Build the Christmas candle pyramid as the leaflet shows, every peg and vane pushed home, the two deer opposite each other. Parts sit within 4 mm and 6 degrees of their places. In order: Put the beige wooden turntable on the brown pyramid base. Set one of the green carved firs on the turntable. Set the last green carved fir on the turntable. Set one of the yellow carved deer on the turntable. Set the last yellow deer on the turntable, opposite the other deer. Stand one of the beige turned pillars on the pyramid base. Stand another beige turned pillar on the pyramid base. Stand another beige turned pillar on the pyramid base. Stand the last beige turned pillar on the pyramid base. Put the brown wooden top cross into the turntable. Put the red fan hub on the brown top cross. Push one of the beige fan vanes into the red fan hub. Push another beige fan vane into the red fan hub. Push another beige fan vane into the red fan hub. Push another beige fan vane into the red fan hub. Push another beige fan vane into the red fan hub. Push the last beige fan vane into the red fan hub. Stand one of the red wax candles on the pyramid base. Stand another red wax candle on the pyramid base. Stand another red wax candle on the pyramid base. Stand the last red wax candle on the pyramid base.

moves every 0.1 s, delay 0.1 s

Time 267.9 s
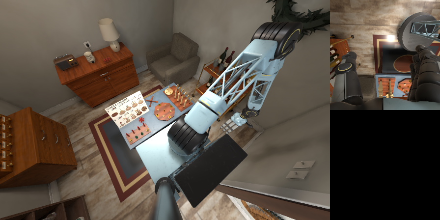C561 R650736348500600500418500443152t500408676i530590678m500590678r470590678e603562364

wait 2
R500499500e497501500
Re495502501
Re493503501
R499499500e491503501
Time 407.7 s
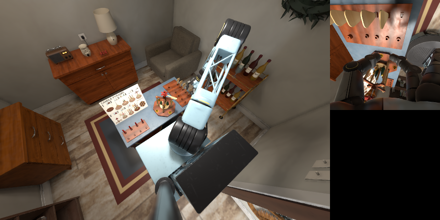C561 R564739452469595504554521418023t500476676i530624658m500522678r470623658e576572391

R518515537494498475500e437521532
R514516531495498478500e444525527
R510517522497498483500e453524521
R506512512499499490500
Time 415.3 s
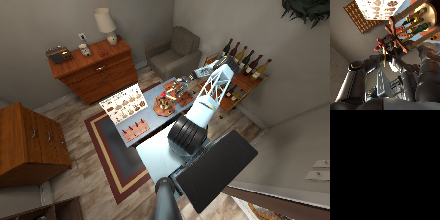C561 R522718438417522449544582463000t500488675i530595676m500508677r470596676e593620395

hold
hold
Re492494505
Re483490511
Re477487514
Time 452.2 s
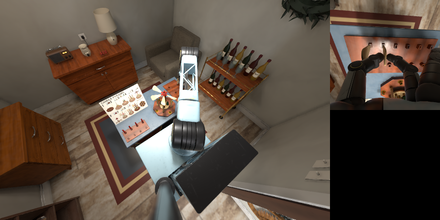C561 R548757500504600495559493420004t500486676i530621660m500513678r470623659e536615415

Rt500505500m500495500
Rt500508496i500502498m500486494r500500499
Rt500517491i500499501m500472484r500497503
Rt500525485i500495504m500461474r500493505
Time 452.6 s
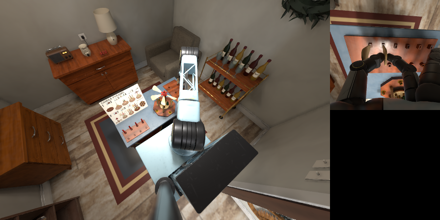C561 R548757500504600495559493420000t500489676i530620661m500511678r470621660e536615415

Rt500524486i500493506m500463476r500492506
Rt500525486i500492506m500462476r500492506
R500498500t500524487i500493505r500492505
R500490500i500495503r500492505
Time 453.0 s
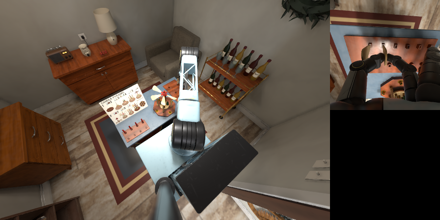C561 R548757500504600495559493420000t500490675i530612668m500510677r470612667e536615415

R499481499500500501500r500492505
R498475493499498506500i500501499r500492505
R497475486497495511500
R497478477495491518500
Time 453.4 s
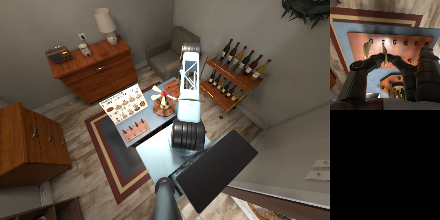C561 R548750498499600494561496421000t500490675i530603673m500510677r470603673e538609414

R494479471494489523500
R494478466495488527500
R493477464496487528500e564497480
R492476462497487528500e561501479
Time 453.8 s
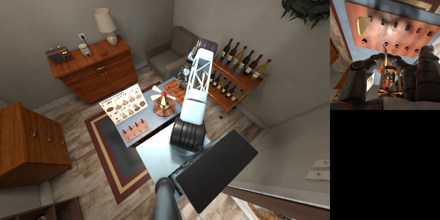C561 R545741486471594485572511431000t500490675i530603673m500510677r470600674e556601409

R491474462498487528500
R490474460498488529500
R489475459498488529500
R489477459499488529500
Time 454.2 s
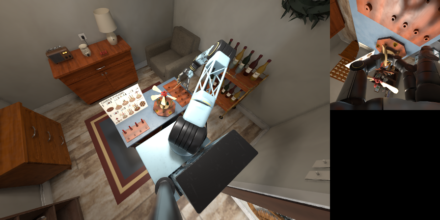C561 R541731469442577475574537444000t500490675i530603673m500510677r470600674e579601400

R488478459499488529500
R489478459500488529500
R491478461500488529500e530530484
R493481466500490526500e526530485
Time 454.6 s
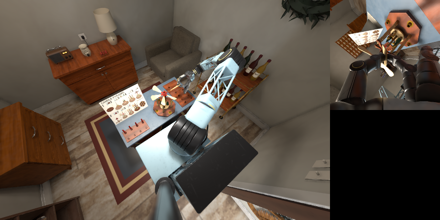C561 R535721452422551464563564456000t500490675i530603673m500510677r470600674e593607393

R493485472499492521500
R491490479499494515500
R490496486499497509500
R493498493
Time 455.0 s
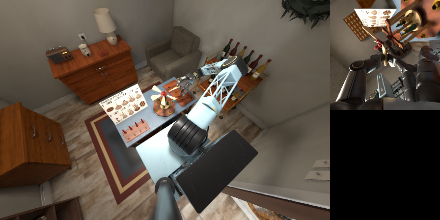C561 R532715442416530455549578461000t500490675i530603673m500510677r470600674e601615388

R498500498500499502500
hold
hold
hold
